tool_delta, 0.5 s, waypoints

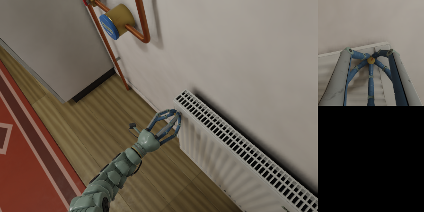R -33 840 399, 69 12 72, 70 -39 -60, 16, tips 0 -16 191, 14 -5 192, 8 11 191, -8 11 191, -14 -4 191. Camera 1554, -11 88 47, 99 12 0

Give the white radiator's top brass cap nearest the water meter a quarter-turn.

R501500498499501596485t500520492i472508486m486479488r515478487l528508487
